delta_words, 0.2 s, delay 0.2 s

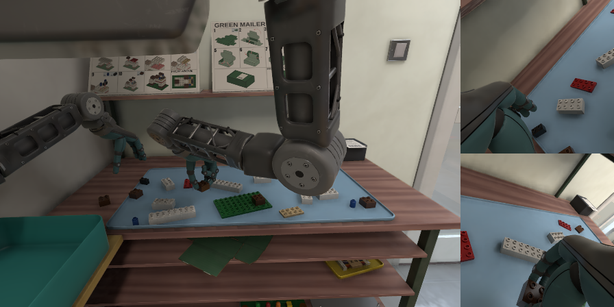R -95 325 645, 0 100 0, 73 0 68, 27, tips 15 25 124, 24 66 126, 6 68 125, -10 41 57. L -330 273 693, 0 100 -1, -36 -1 -93, 96, tips 15 12 123, 21 -106 124, 4 -106 125, -13 -107 122. Base. Camera 399, -1 34 94, 100 3 0

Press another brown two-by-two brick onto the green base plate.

R right 56 down 2 near 34 cw 17 close 15t502516497i499491497m500494498r499501499 L right 0 tipaway 0 B500500500
